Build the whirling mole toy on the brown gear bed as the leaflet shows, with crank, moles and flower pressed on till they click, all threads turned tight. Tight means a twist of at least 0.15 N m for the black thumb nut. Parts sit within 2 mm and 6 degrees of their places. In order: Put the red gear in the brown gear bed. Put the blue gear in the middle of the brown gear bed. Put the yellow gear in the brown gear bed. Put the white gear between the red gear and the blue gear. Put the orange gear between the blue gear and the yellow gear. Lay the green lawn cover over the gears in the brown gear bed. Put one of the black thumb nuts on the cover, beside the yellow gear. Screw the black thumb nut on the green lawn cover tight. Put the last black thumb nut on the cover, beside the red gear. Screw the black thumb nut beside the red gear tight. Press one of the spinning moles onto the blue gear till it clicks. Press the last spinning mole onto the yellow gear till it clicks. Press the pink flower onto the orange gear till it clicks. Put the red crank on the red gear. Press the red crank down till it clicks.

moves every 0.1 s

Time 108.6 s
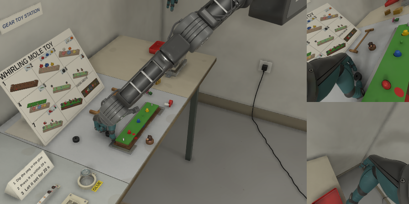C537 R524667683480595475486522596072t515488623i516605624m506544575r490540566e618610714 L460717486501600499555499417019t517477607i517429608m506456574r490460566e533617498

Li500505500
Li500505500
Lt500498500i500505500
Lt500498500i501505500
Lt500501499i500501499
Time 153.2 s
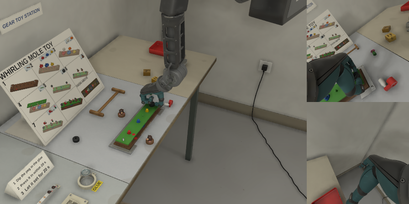C537 R525667683480595475486523596072t515488623i516605624m506544575r490540566e618610714 L501711525501600500584500445009t519470606i518435607m506457570r490460562e521575513

L498500499500547501500t499486494i502513494m500500497r500500497
L497500500501549501500t498489495i501510495m500500497e491508510
L497500501501551501500t498493497i500507497m500500497r500499497
L496500501501551501500t498495498i501504498m500500497e487510518
L497500501500522500500t499497499i500502499m500500499r500500499
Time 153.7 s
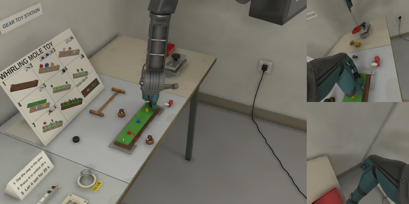C537 R525667683480595475486522596072t515488623i516605624m506544575r490540566e618610714 L501711525501600501513500401009t520471606i518436607m506457566r490459559e516579519

L496500501500482500500t500501500i500499500m500500502r500501502
L497500501500457500500t500503500i500497500r500501502e512492483
L498500500500450499500t499503500i499496500
L500500500500451499500
L501500500500454499500t500501500
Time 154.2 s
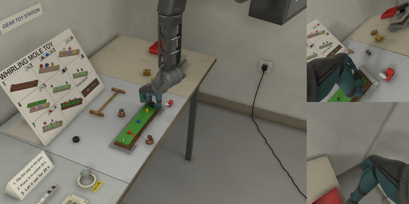C537 R524667683480595475486523596072t515488623i516605624m506544575r490540566e618610714 L500711524501600501578500437015t519474607i517432607m506457568r490460560e521575513

L501500500499456499500t501499500i500501500
L500500501499457499500t500499500m500500501r500500501
L500500500499459499500t498497500i500503501m500500506r500500506e497501504
L501501499499485500500t498495498i500504499m500500505r500500505e494501508
L500501499500519501500t500486495i502511495m500500501r500499501
